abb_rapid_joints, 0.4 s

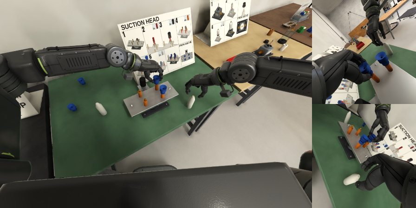R joints 106 72 -114 127 88 -43 0, 431 -196 104, 0 0 -100, 59 81 0, 38, tips 13 14 104, 20 65 105, 5 65 105, -9 34 55, -18 33 50. L joints 94 35 -102 101 109 -29 -16, 503 -31 130, 0 -28 -96, -31 91 -27, 18, tips 12 -24 104, 21 -56 105, 4 -54 105, -9 -36 47, -18 -35 43. Torso joints 704. Base. Camera 124 -6 511, 54 -4 -84, -7 -100 0
T_ROB_R: MoveAbsJ [105.6,72.1,-114.2,126.7,88.1,-42.7,-0.1], vmax, fine, tool0;
T_ROB_R: g_MoveTo 38.3;
T_ROB_R: Set_thumb [12.7,13.9,104.3];
T_ROB_R: Set_index [20.2,65.0,105.1];
T_ROB_R: Set_middle [5.3,64.6,104.9];
T_ROB_R: Set_ring [-8.6,33.6,55.4];
T_ROB_R: Set_little [-18.1,32.9,50.0];
T_ROB_L: MoveAbsJ [93.6,34.5,-102.0,100.7,109.3,-28.6,-16.4], vmax, fine, tool0;
T_ROB_L: g_MoveTo 18.0;
T_ROB_L: Set_thumb [12.2,-24.2,103.9];
T_ROB_L: Set_index [20.7,-55.7,105.4];
T_ROB_L: Set_middle [4.5,-53.8,104.7];
T_ROB_L: Set_ring [-8.8,-35.7,46.7];
T_ROB_L: Set_little [-18.4,-35.1,42.8];
Set_torso [704.1];
Set_base [0.0,0.0,0.0];

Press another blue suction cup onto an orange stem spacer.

T_ROB_R: MoveAbsJ [105.6,72.0,-114.2,126.6,88.2,-42.7,-0.2], vmax, fine, tool0;
T_ROB_R: g_MoveTo 38.0;
T_ROB_R: Set_thumb [12.6,14.1,104.3];
T_ROB_R: Set_index [20.1,64.9,105.1];
T_ROB_R: Set_middle [4.8,64.5,104.6];
T_ROB_R: Set_ring [-8.7,33.7,55.0];
T_ROB_R: Set_little [-17.6,33.4,49.2];
T_ROB_L: MoveAbsJ [92.2,34.3,-102.4,100.2,108.5,-27.8,-17.0], vmax, fine, tool0;
T_ROB_L: g_MoveTo 0.0;
T_ROB_L: Set_thumb [14.2,-40.3,99.6];
T_ROB_L: Set_index [18.8,-43.6,101.4];
T_ROB_L: Set_middle [4.4,-46.5,102.0];
T_ROB_L: Set_ring [-9.0,-35.9,46.3];
T_ROB_L: Set_little [-17.8,-34.4,42.9];
